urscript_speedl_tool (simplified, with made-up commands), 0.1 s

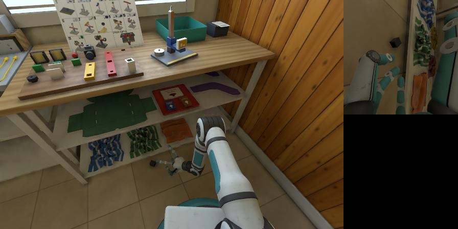R -17 1023 520, -68 58 44, 36 -26 90, 108, tips 0 -35 147, 112 -36 129, 68 95 130, -20 28 146, -10 -3 147. Base. Camera 1161, 0 71 70, 100 0 0

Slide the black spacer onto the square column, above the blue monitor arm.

speedl(in_tool([-0.075, -0.026, 0.056, 0.00, 0.00, 0.00]), a=5)
rq_move(81)
set_thumb([0.000, 0.000, 0.000])
set_index([0.000, 0.000, 0.000])
set_middle([0.000, 0.000, 0.000])
set_ring([0.000, 0.000, 0.000])
set_little([0.000, 0.000, 0.000])
set_base([0.000, 0.000, 0.00])
